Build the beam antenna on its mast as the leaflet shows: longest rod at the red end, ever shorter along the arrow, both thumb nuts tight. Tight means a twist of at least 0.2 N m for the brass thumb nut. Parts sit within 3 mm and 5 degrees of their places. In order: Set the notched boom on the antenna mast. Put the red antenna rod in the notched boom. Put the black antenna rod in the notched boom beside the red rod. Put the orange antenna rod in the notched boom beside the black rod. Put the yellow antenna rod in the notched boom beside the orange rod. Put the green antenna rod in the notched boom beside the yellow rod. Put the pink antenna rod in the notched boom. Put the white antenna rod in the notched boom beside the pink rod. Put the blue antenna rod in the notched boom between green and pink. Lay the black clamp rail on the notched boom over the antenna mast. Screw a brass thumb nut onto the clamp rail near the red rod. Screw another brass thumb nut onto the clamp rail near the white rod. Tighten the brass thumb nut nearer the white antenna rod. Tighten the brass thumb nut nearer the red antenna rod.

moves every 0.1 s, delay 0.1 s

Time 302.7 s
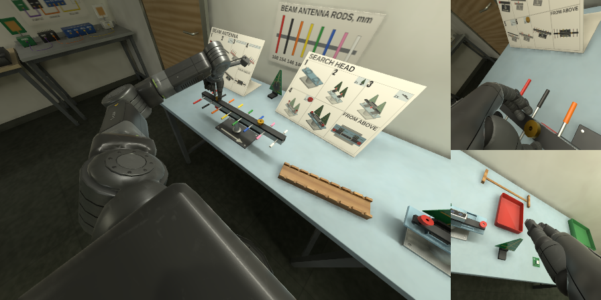C552 R633552198499599490593505537029t556604575i527643597m504653602r482644597l460623585e589544130 L486595405500600500525500403040t515481625i524426625m506426625r490460566l479461560e423564345 E545550

L500500500
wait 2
Lt500494500i500505500m500504500
hold
Lt500494500i500505500m500504500
Lt500495500i500505500m500504500
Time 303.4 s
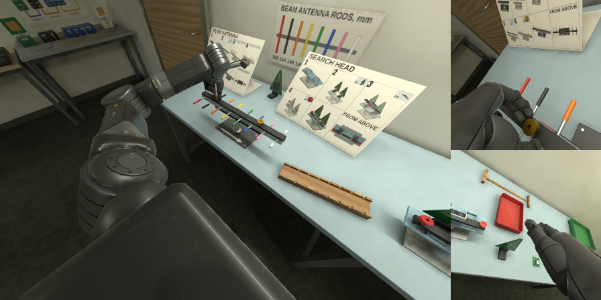C552 R633552198499599490593505537029t556604575i527643597m504653602r482644597l460623585e589544130 L486596404500600500524500403031t515476625i524430625m506429625r490460566l479461560e423564345 E545550

Lt500495500i500505500m500504500
Lt500495500i500505500m500504500
Lt500495500i500503500m500504500
Lt500500499i499500500m500504501
Lt500500499m500504500
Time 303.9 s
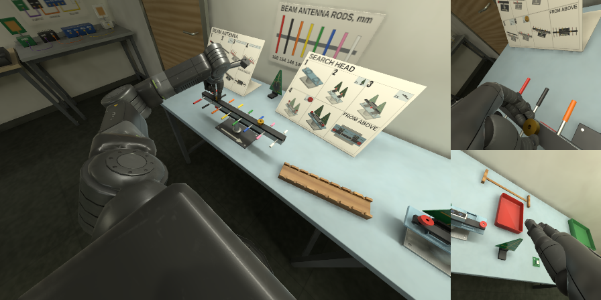C552 R633552198499599490593505537029t556604575i527643597m504653602r482644597l460623585e589544130 L486596405500600500524500403020t515471625i524435626m506435625r490460566l479461560e423564345 E545550

Lt500497499i500502499m500500499
Lt501481495i499510497m500506497r500500498l500500498
Lt503469489i498516495m500512494r500500497
L500500501500504500500t503469487i498516495m500514494r500500497l501500497
L500499501500510500500r500500497
L500499501500516500500t503468486i497517494m499514493r500500497l501499497
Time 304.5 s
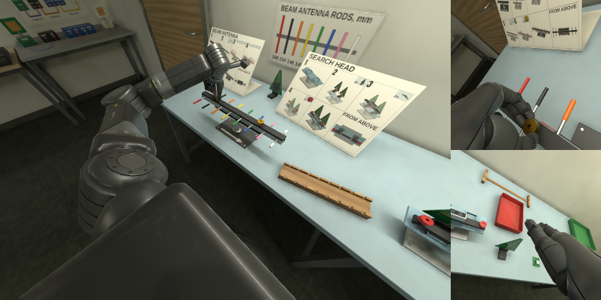C552 R633552198499599490593505537029t556604575i527643597m504653602r482644597l460623585e589544130 L486596404500600500523500403016t516468624i524436625m506437625r490460564l479461558e423564345 E545550

L501499501500519500500t503465483i496519493m499516492r500500497
L501499502500520500500t502462480i496521491m499518491r500500497l500500498
L501499502500520500500t502460479i496522491r500500497l500500498
L501499501500520500500t500461479l500500498
L501499501500520500500r500499498l500499498
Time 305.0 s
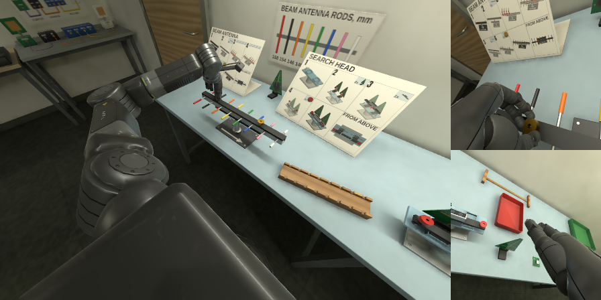C552 R633552198499599490593505537029t556604575i527643597m504653602r482644597l460623585e590544130 L486596405499600500495500400014t520467624i524436625m504440624r490460559l479461554e417560342 E545550

L501499501500520499500
L502499501500520499500t496462480i498524491r500499499l500499499
L502499501500517499500t493462480m502514492r499499499l500499499
L503499501500513500500
L503499501500509500500t490463480i495524490m502513493r500499499l500499499
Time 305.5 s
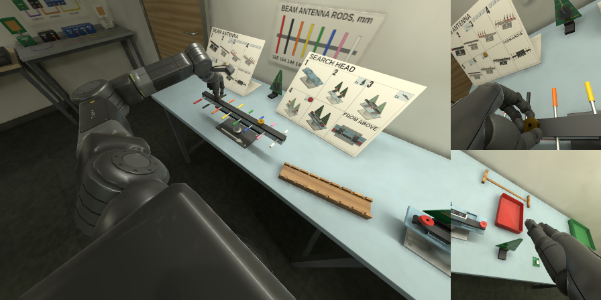C552 R633552198499599490593505537029t556604575i527643597m504653602r482644597l460623585e590544130 L486596405500600500466500406012t525466623i525435626m503442624r490459557l478459552e412556339 E545550

L504499501500508500500
L502500500500500500500t488462480r500498499
hold
Lt487462480i498526490
L502500501
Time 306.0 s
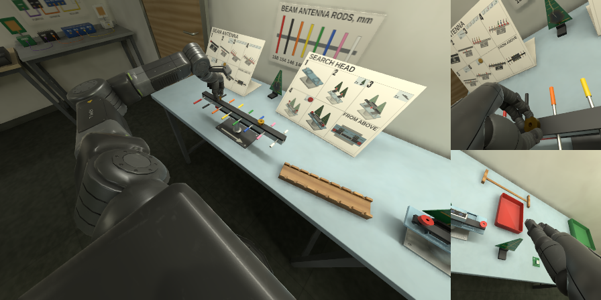C552 R633552198499599490593505537029t556604575i527643597m504653602r482644597l460623585e590544130 L486596405499600501461501408013t524466624i522434626m504441624r490457556l478458551e411556339 E545550

Lt489462480m501513493
L501500500500500500500t507473487i497528488m500512494
Lt514482490i498521491m499516492
hold
Lt512482489i498518492m498519490
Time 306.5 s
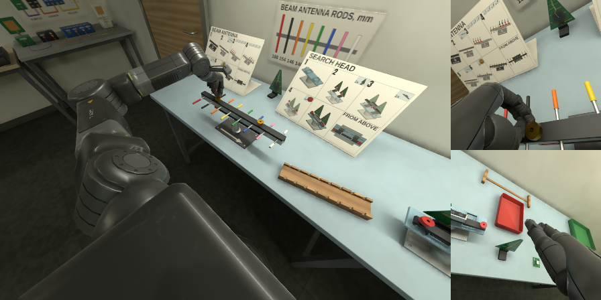C552 R633552198499599489593505537029t556604575i527643597m504653602r482644597l460623585e589543129 L485596405499600502461501408000t507445616i522443624m507441624r490457556l478458551e411556337 E545550

Li498519492m497519490
Lt512482490
Lt510491496i497514494m503515492r500501501l500501501
Lt506513505i502501498m503501497r500500504l501502503
L498499495t506533508i504486500m502487500r500504507l501502507
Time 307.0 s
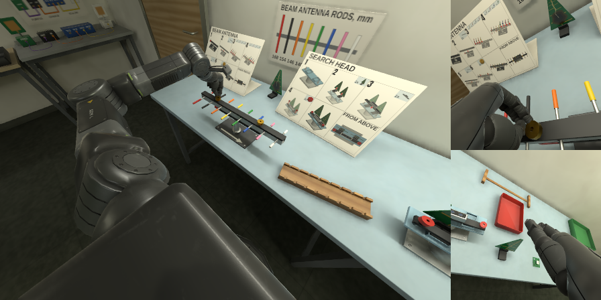C552 R633552198499599489593505537029t556604575i527643597m504653602r482644597l460623585e589544129 L485596406500600502461502408000t507445616i520441625m504440625r490457556l478458551e411556338 E545550

Lt506537508i501484501m501484501r500502508l501502507
Lt504539508i501485501m501488501
Lt508531503i501494500
Lt503508501i500499500m500499500r500500502l500500501
Lt501497500i500501500
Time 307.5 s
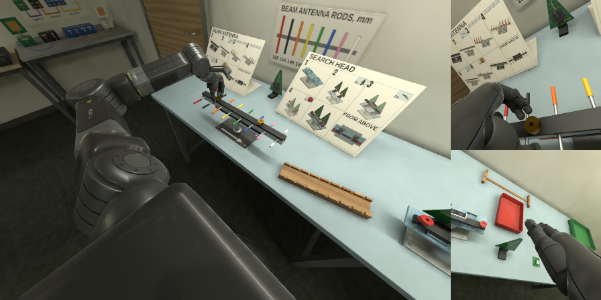C552 R633552198499599490593505537029t556604575i527643597m504653602r482644597l460623585e590544130 L485596405499600502461501408046t514485624i524424625m507425625r490459565l479461559e411556339 E545550

hold
hold
Lt499498500
hold
hold
L502500500499484500500
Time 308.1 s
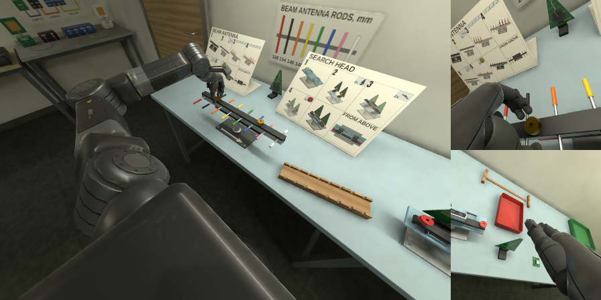C552 R633552198499599490593505537029t556604575i527643597m504653602r482644597l460623585e589544130 L485596405499600501461501408042t515482624i524424625m506425625r490460566l479461559e411556338 E545550

L502500499499468500500
L503500499500456499500
L502499500501456500500
L504498500500470500500
L505498499499486500500
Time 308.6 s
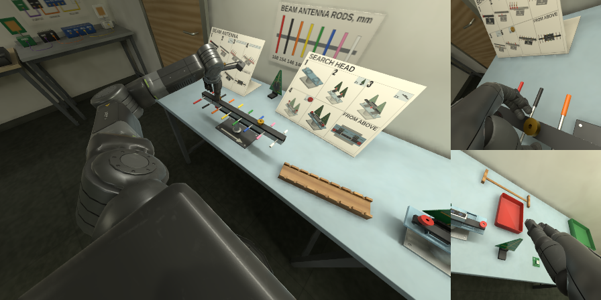C552 R633552198499599490593505537029t556604575i527643597m504653602r482644597l460623585e589544130 L486596405500600501513501401042t515482624i524425625m506425625r490460566l479461559e419562343 E545550

hold
L502499500499500500500
hold
L501500500
L500500500
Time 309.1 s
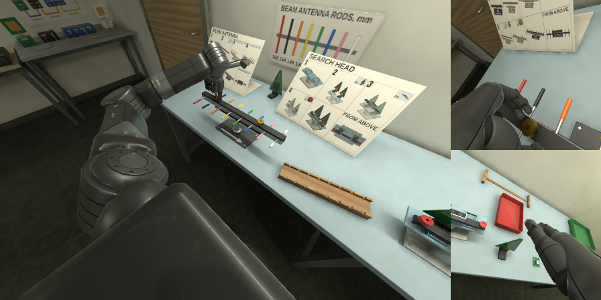C552 R633552198499599490593505537029t556604575i527643597m504653602r482644597l460623585e589544130 L487596404500600499519499402042t515482624i524425625m506425625r490460566l479461559e423564344 E545550

L499500500
L498499501
hold
L499500501
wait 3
Lt500498500i500503500m500503500
Lt500495500i500505500m500505500
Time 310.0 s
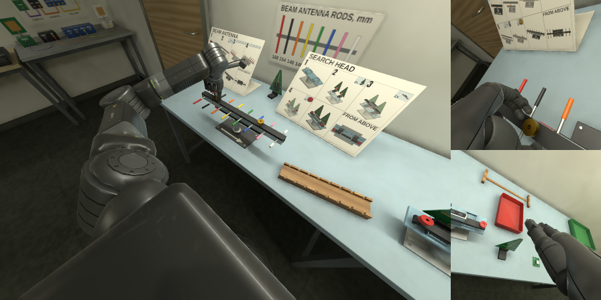C552 R633552198499599490593505537029t556604575i527643597m504653602r482644597l460623585e589544130 L486596405500600499519499402042t515482624i524425625m506425625r490460566l479461559e422564344 E545550

Li500505500m500505500
Lt500496500i500505500m500505500
Lt500496500i500505500m500505500
Lt500496500i500505500m500505500
Lt500496500i500505500m500505500
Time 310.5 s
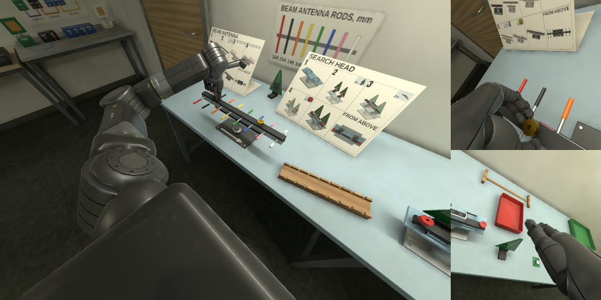C552 R633552198499599490593505537029t556604575i527643597m504653602r482644597l460623585e589544130 L486596405500600499519499402028t515476624i524433625m506433625r490460566l479461559e422564344 E545550

Lt500496500i500505500m500505500
Lt500496500i500500499m500503500
Lt500495500i500499500m500500499
Lt500494498i499505499m500505498
Lt502479493i498513497m499512495r500500497l500499498
L501499500500502500500t503471488i498518494m499517492l501500497
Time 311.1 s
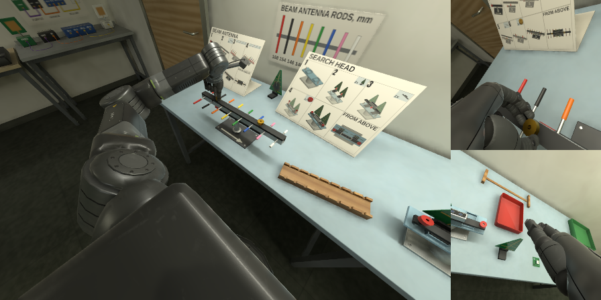C552 R633552198499599490593505537029t556604575i527643597m504653602r482644597l460623585e589544130 L486596405500600499519499402020t515470625i524435626m506436625r490460566l479461559e422564344 E545550

L501499500500507500500m499516493r500500497l501499497
L500499500500514500500t503471488i497516494r500500497l501499498
L500499500500518500500t503469486i496517494m500517492r500500497l500500498
L501499500500519500500t503465484i496519493m500518492r500500497l500500498
L501499500500519499500t502462480i496522491m499519490r500500497l500500498
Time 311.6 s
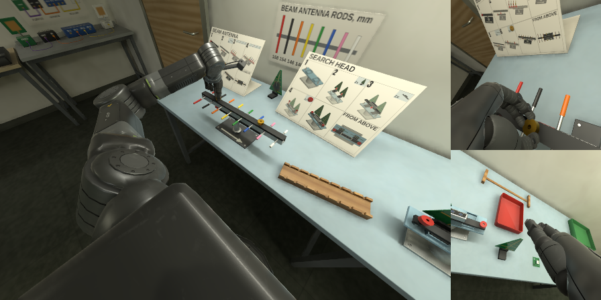C552 R633552198499599490593505537029t556604575i527643597m504653602r482644597l460623585e589544130 L486596405500600499504499400015t518469624i524437625m506439625r490460562l479460555e419562343 E545550

L502499500500520499500l500499498
L501499500500520500500t499462480r500499497l500499498
L501498501500518500500t498463481i498524490m505512493l500499498
L501498501500514500500
L502498501500511499500t495464481i497525489r499499499l500499499
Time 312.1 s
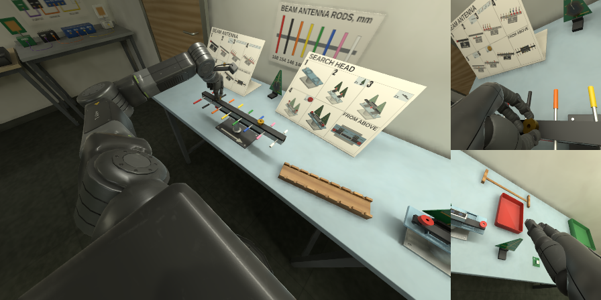C552 R633552198499599490593505537029t556604575i527643597m504653602r482644597l460623585e590544130 L486596405500600499474499403011t522467623i523436626m502445623r490459557l478459552e413558340 E545550

L505498499500509499500t490463481m500511494
L506498498500508499500
L502499499500498500500t486463481i492524490m499509496r500498499
L502499500
hold
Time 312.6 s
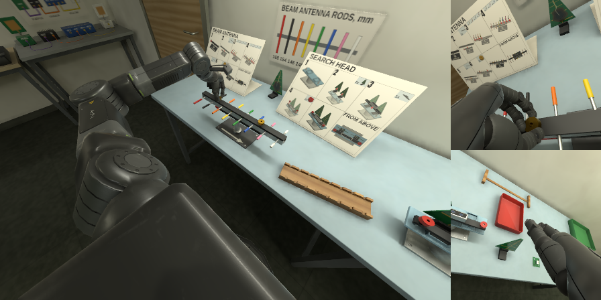C552 R633552198499599490593505537029t556604575i527643597m504653602r482644597l460623585e590544130 L486596405500600499464499407011t527467623i527436626m505446623r490458556l478458551e412557338 E545550

Lt486463480i495526489m501510494
hold
Lt492474489i498518494m501507496
Lt497493498i502505499m500502499
Lt509501500i501500500m499499500
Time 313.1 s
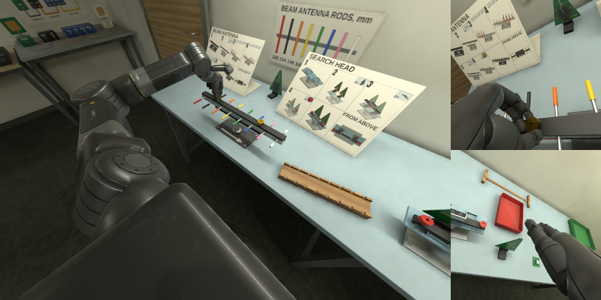C552 R633552198499599490593505537029t556604575i527643597m504653602r482644597l460623585e590544130 L485596405499600500467499406012t516467623i522435626m505445623r490457556l478458551e412557339 E545550

Lt509501500i500499500m499498500
Lt507501500i500498500m499497501
Lt504501499i501498499m500496500
Lt500505500i500494500m500489501r500501502l500501501
Lt495512500i500490500m501480501r500502505l501502505
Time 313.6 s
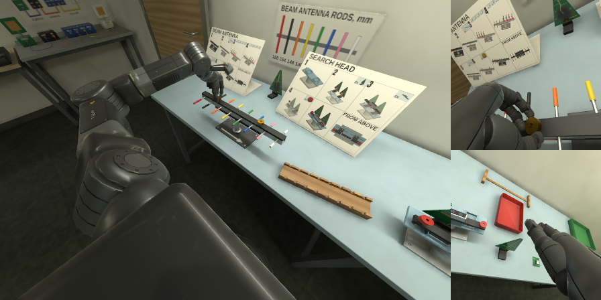C552 R633552198499599490593505537029t556604575i527643597m504653602r482644597l460623585e590544130 L485596405500600500466500406018t524471624i524432626m504443624r490457556l478458551e412557339 E545550

Lt492511501i500492500m502480501r500501504l500501503
Lt493506501i500497500m502491501r500503504l501502503
Lm501499500r500502504l501502503
Li500501500
Lm500502500
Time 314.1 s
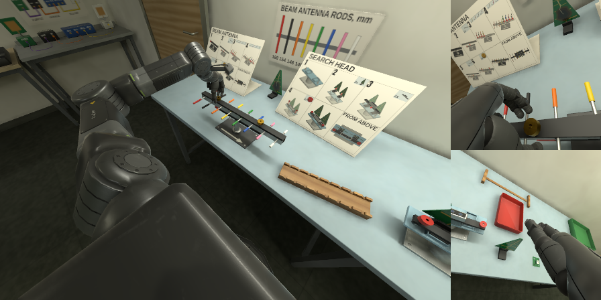C552 R633552198499599490593505537029t556604575i527643597m504653602r482644597l460623585e589544130 L486596405500600499467499406044t516482625i524424626m506423625r490460562l479461556e412557339 E545550

Lr500500502l500500501
Lt499500500l500500501
hold
Lr500499501l500499501
hold
Ll500499501
hold
L500499500
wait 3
L500500500500486501500
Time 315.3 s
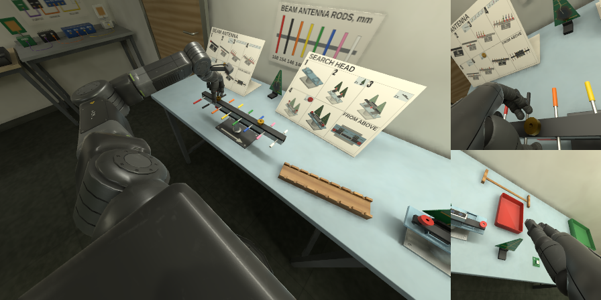C552 R633552198499599490593505537029t556604575i527643597m504653602r482644597l460623585e589544130 L485596405500600499467499406042t515482625i524424626m506425625r490460566l478461560e412557339 E545550

L500500500500471501500
L502500500500461500500
L502499501501462500500
L503499500501474500500
L504499500501488501500
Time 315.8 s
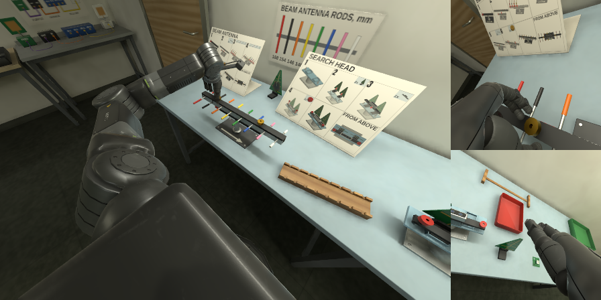C552 R633552198499599490593505537029t556604575i527643597m504653602r482644597l460623585e589544130 L485596405500600499512499401042t515482625i524424626m506425625r490460566l478461560e419563343 E545550

hold
L502499500
L501499500500500500500
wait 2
Lt500494499i500506499m500505500
hold
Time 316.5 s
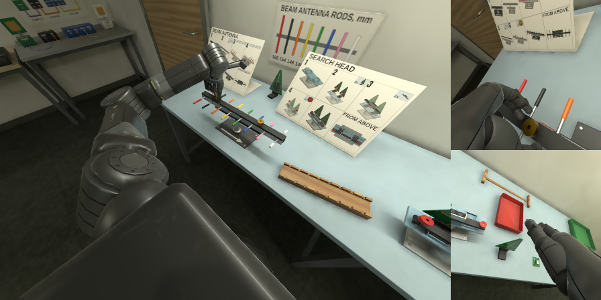C552 R633552198499599490593505537029t556604575i527643597m504653602r482644597l460623585e589544130 L486596405500600500518500402042t515482625i524425626m506425625r490460566l478461560e422565344 E545550

Lt500494500i500506500m500505500
Li500504500m500505500
Lt500497500i500504500m500505500
Lt500496500i500505500m500505500
Lt500495500m500505500
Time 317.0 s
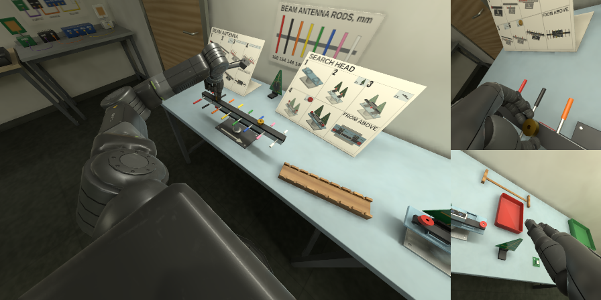C552 R633552198499599490593505537029t556604575i527643597m504653602r482644597l460623585e589544130 L486596405500600500518500402026t515474624i524433625m506434625r490460566l478461560e422565344 E545550

Lt500496500i500504500m500505500
Lt500495500i499500500m500499500
Lt500493498i499504499m500504498
Lt502477491i498511496m500512494r500500498l501500498
Lt503471488i498516495m499516493r500500497
L500499501500503500500r500500497l501500497
L500499501500510500500r500500497
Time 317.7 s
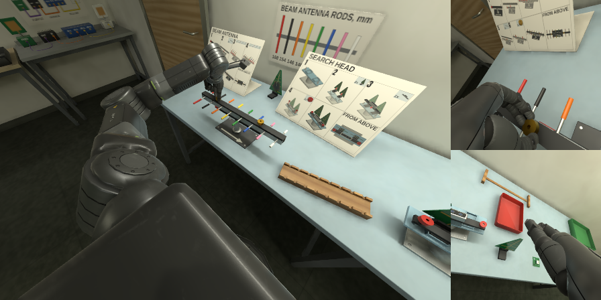C552 R633552198499599490593505537029t556604575i527643597m504653602r482644597l460623585e589544130 L486596404500600500518500402016t516468624i524437625m506437625r490459564l479461558e422565344 E545550

L500499500500516500500i497514495r500500497l500500498
L500499500500519500500t502470487i497515494m501514494r500500497l500500498
L500499501500519500500t502467484i497518493m501515492r500500497l500500498
L501499501500520500500t501464482i497521492m501517492l500499498
L502499501500520499500t499462480i496522491m500517491r500499497l500499498
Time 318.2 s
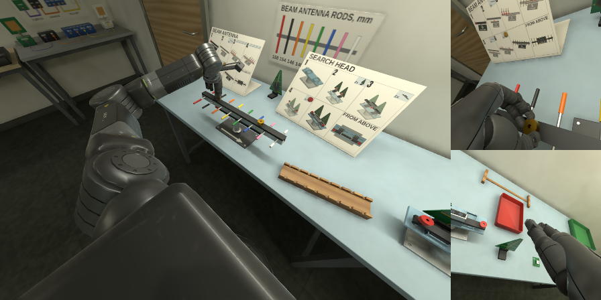C552 R633552198499599490593505537029t556604575i527643597m504653602r482644597l460623585e590544130 L486596405499600500495500400015t520468624i524437625m505439625r490460560l479461555e417562342 E545550

L502499500500520499500l500499498
L503499500500517499500t495462480l500499498
L502498500500513500500t494463481r499499499
L502498500500509500500
L502499500500507500500t492463481r500499499l500499499
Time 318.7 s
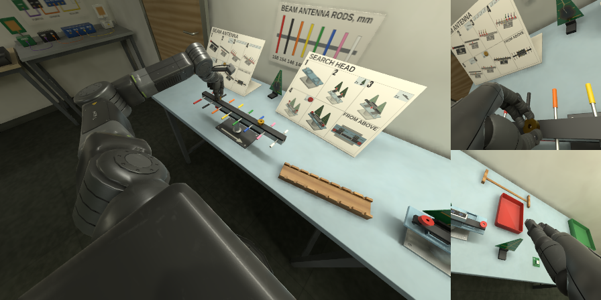C552 R633552198499599490593505537029t556604575i527643597m504653602r482644597l460623585e590544130 L486596405500600500468500405014t523467623i523436625m505440624r490459557l478459552e413558339 E545550

L502499500500507500500
L502498500500507500500t491463481r500499499
L502498500500507500500
L501498500500507500500t489463481
L501499500500498500500
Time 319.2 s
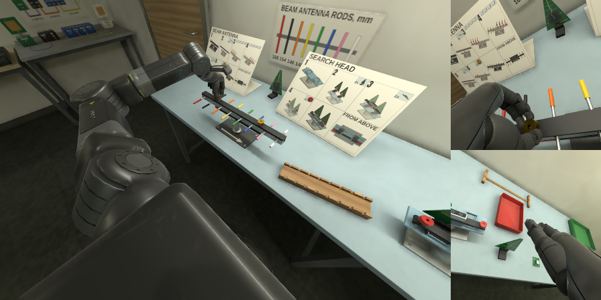C552 R633552198499599490593505537029t556604575i527643597m504653602r482644597l460623585e590544130 L486596405500600500458500409013t523467623i523436625m505441624r490457556l478458551e412557338 E545550

Lt488463481
hold
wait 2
Lt496479492i499513496m501509496
L501499500500502500500t499498500i500501500m500501500
Lt500501500i500499500m500499500
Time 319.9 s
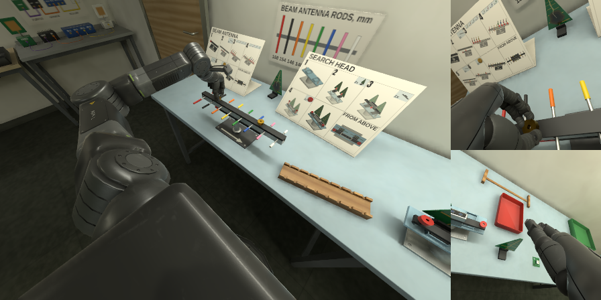C552 R633552198499599490593505537029t556604575i527643597m504653602r482644597l460623585e590544130 L486596405500600500461500408014t523467624i523436625m505440625r490457556l478458551e412557339 E545550

L501500500500501500500t499501500i500498500m500498500
Lt499501500i500498500m500498500
Lt499502500i500498500m500498500
Lt496509500i500493500m500491500r500502502l500501501
L500499500t493516500i500488500m501484500r500502506l501503503
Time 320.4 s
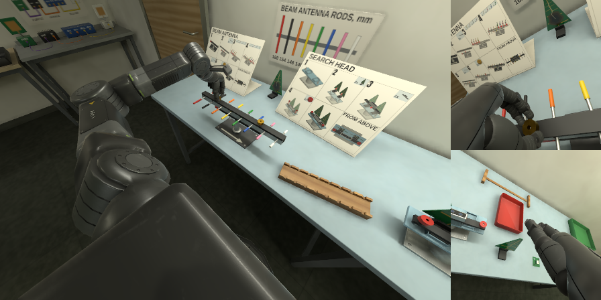C552 R633552198499599490593505537029t556604575i527643597m504653602r482644597l460623585e589544130 L486596405500600500460500409020t523470624i523433626m505437625r490457556l478458551e411557339 E545550

L500491500i501488500m501485500r500500505l500502504
L500482500t496508500i501494500m501492500r500501503l501502504
L499473500r500500502l501501505
L496471500500501500500t498500500r500500502
L487472498500502500500t499500500r500500502l500499503
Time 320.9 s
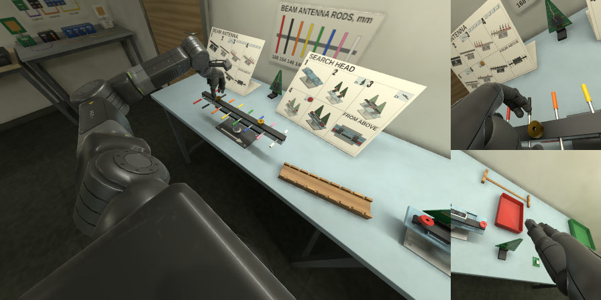C552 R633552198499599490593505537029t556604575i527643597m504653602r482644597l460623585e589544130 L486591405500600500460500409050t516486624i524421626m506421625r490460562l479461556e412557339 E545550

L478476496500504500500r500500502l500500501
L468476494500505500500r500500502l500500501
L464475493499506500500r500500502
L464475493499506500500
L467477494500506500500
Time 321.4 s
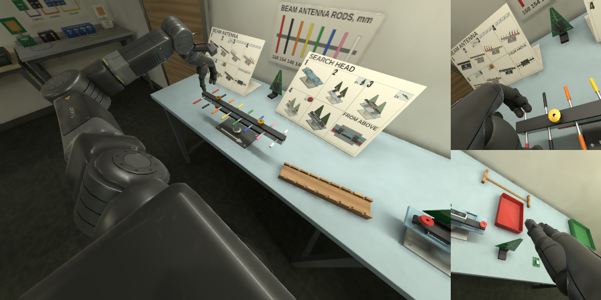C552 R633552198499599490593505537029t556604575i527643597m504653602r482644597l460623585e590544130 L475579403500600500454500411050t515486624i524421626m506421625r490459565l479461559e404547333 E545550

L472481495500505500500
L476483496500504500500
L482487497
L486489498500502500500
hold
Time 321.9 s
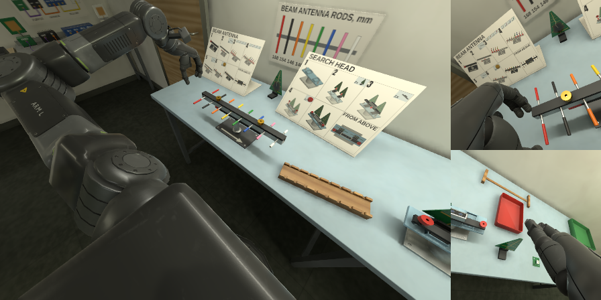C552 R633552198499599490593505537029t556604575i527643597m504653602r482644597l460623585e590544130 L462570400500600501447500415050t515486624i524421626m506421625r490459565l479461559e397536324 E545550

L497498500
hold
hold
L501499501
hold
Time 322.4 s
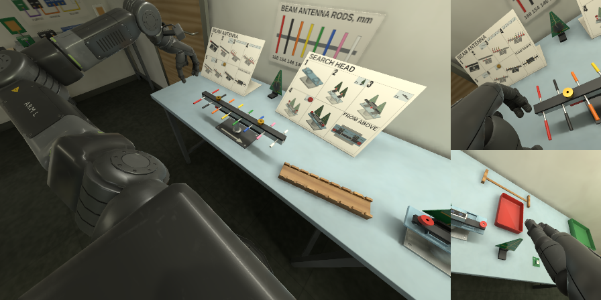C552 R633552198499599490593505537029t556604575i527643597m504653602r482644597l460623585e590544130 L460569400500600500447500416050t515486624i524421626m506421625r490459565l479461559e396535322 E545550

hold
hold
hold
hold
hold
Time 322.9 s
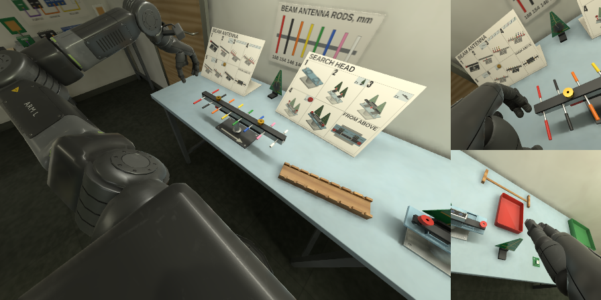C552 R633552198499599490593505537029t556604575i527643597m504653602r482644597l460623585e590544130 L460568400500600500447500415050t515486624i524421626m506421625r490459565l479461559e396535322 E545550

done
